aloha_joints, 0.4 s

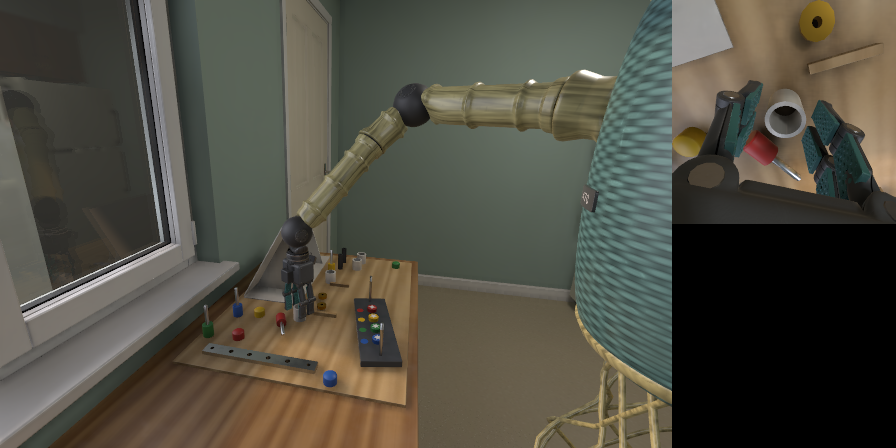R joints 97 28 39 86 -76 -44 -19, 784 -213 50, -1 0 -100, -93 37 1, 54. Torso joints 822. Base. Camera 332 539 563, 39 -88 -28, -91 -41 1
[1.698, 0.497, 0.689, 1.509, -1.331, -0.772, -0.339, 0.48, 0.822, 0.000, 0.000, 0.000]

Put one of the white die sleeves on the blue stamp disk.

[1.691, 0.492, 0.686, 1.503, -1.334, -0.764, -0.337, 0.49, 0.822, 0.000, 0.000, 0.000]
